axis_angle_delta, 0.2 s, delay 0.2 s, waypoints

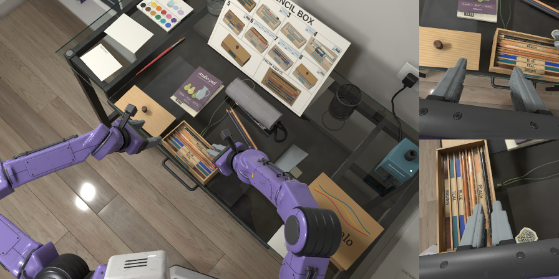R 553 43 812, 32 61 -73, 89 -46 0, 13. L 524 237 879, 57 -30 -76, -46 -89 1, 63. Base. Camera 98 -81 2058, 36 11 -93, 31 -95 1

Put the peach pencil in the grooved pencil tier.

right position: 2.6 -4.1 1.3; rotation: 0.60 0.40 -0.69 7.8; gripper: 2.2
left position: 0.0 -0.1 0.0; rotation: 0.89 -0.42 -0.17 0.6
base: 0.0 0.0 0.0
